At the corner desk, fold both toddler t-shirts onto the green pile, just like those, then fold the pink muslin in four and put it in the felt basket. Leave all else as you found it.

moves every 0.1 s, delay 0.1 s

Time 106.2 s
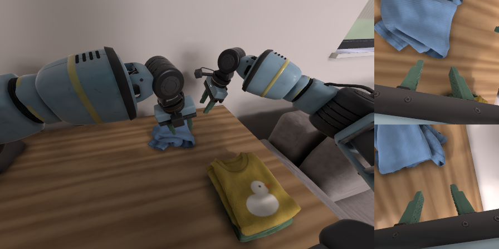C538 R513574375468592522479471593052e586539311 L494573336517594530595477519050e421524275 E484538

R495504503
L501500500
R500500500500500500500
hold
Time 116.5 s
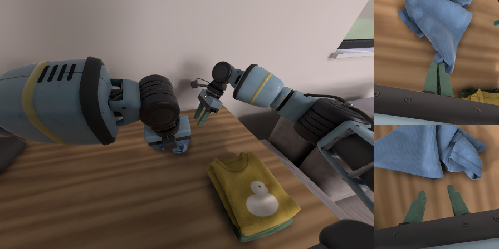C538 R508584362461592489473500596042e581546312 L485576320504594534598490516002e413519271 E484538

R499496499501500495500 L485490484498497498500
R500497499501500495500 L484491484498496498500e483492489
R500497500502500494500 L483492483498496498500
R500498499502500494500 L482494482497497497500
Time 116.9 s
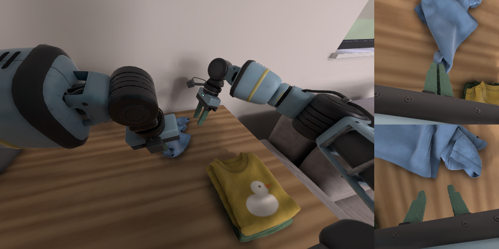C538 R508583362469595491473500596042e578543313 L478572313506594532597487522002e405517267 E484538

R500499499501500495500 L483496483497497497500
R500499500501500497500 L489498489
hold
hold
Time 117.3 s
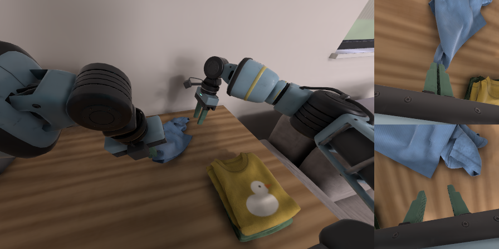C538 R508582362475597493473500596042e576541313 L472571307508595530596484525002e397517262 E484538

hold
hold
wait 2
R495507496499507497500
R490513493499515494500
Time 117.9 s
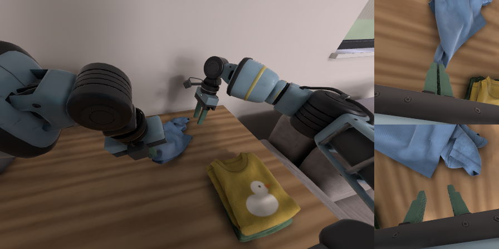C538 R508582362475597493473500596042e576541313 L472571308508595530596484525002e397517262 E484538

R488514492500518493500
R489513492500518493500
R490513493499518493500
R491513494499518493500
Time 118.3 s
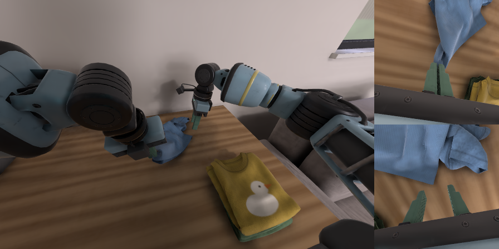C538 R503587359483599498497502600042e573542314 L472571308508595530596484525002e397517262 E484538

R492513495499519493500e488498501
R494512495499518493500
R496511497499518493500
R497511498500517493500
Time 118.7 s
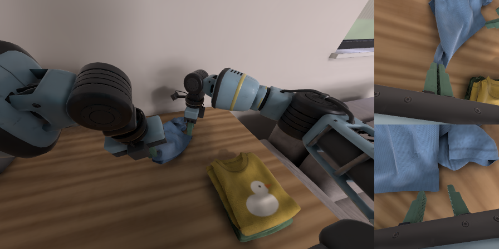C538 R500593356493600500525502597042e568542314 L472571307508595530596485525002e397516262 E484538

R499511499500510495500
R500510500
R501510500
R500510500
